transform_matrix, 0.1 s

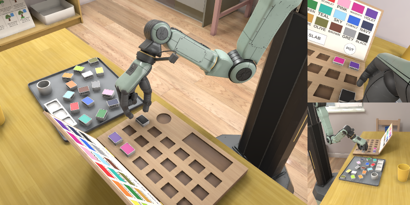R 578 -56 930, -1 25 -97, 100 5 0, 21, tips 19 28 148, 20 83 150, 8 52 88, -13 48 79. Base. Camera 865 564 1607, -36 -64 -68, -87 49 0
matrix: -0.043 0.999 -0.014 0.578 0.966 0.045 0.254 -0.056 0.255 -0.003 -0.967 0.930; gripper: 0.021; thumb: 0.019 0.028 0.148; index: 0.020 0.083 0.150; middle: 0.008 0.052 0.088; ring: -0.013 0.048 0.079
base: 0.000 0.000 0.000

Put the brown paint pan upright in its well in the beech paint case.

matrix: 0.101 0.995 0.021 0.587 0.967 -0.103 0.235 -0.076 0.236 -0.003 -0.972 0.937; gripper: 0.019; thumb: 0.019 0.030 0.148; index: 0.020 0.081 0.150; middle: 0.008 0.053 0.090; ring: -0.014 0.049 0.079
